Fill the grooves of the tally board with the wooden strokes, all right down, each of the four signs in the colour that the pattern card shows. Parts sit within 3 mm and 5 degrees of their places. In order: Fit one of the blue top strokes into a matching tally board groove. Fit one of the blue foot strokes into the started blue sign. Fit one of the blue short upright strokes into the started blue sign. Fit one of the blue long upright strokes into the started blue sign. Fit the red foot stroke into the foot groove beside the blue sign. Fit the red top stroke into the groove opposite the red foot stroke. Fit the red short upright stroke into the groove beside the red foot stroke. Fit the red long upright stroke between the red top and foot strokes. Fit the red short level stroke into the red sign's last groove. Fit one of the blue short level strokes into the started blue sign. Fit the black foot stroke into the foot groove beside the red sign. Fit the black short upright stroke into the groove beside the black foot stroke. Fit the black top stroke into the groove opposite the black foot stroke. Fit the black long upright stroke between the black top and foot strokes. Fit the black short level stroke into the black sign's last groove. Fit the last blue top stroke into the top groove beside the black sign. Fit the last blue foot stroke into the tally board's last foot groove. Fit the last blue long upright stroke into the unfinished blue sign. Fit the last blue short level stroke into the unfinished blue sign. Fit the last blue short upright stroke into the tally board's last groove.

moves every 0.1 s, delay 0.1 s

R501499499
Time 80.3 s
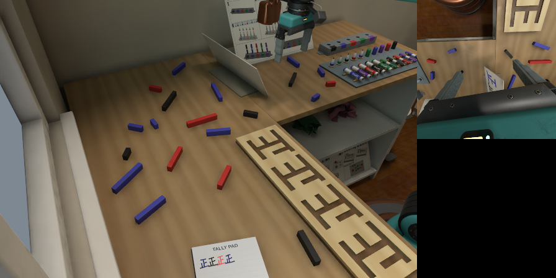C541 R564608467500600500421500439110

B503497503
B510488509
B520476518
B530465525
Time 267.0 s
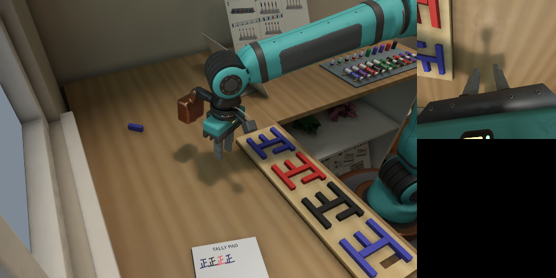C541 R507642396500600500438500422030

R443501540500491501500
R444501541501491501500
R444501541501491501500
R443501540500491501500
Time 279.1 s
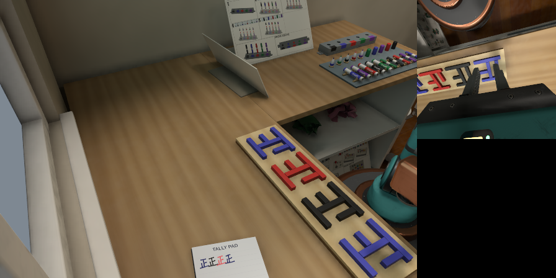C541 R607622341500600500544500410030

hold
hold
hold
hold
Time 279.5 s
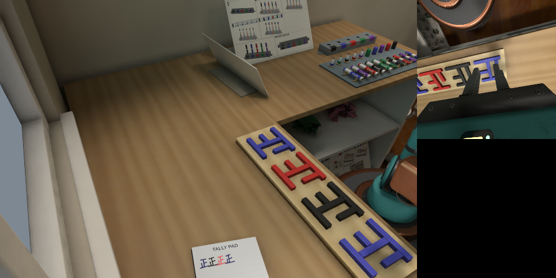C541 R607622341500600500544500410030

done
